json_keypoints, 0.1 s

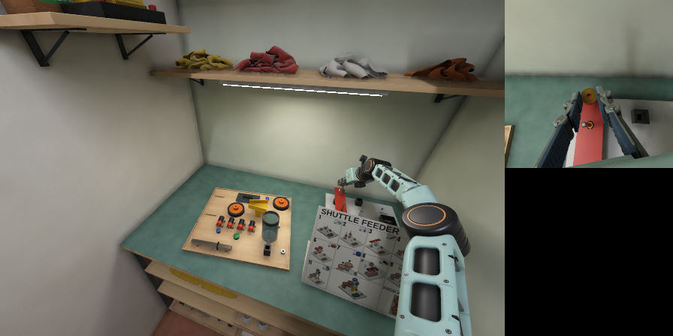R 886 -33 144, 61 20 -77, 31 -95 0, 27. Base. Camera 4 165 755, 78 28 -56, 33 -94 0
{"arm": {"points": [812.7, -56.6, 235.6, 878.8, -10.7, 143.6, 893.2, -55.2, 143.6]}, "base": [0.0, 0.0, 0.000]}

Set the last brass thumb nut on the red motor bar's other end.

{"arm": {"points": [812.1, -55.3, 230.5, 882.6, -22.5, 138.6, 888.7, -41.5, 138.6]}, "base": [0.0, -0.1, 0.000]}
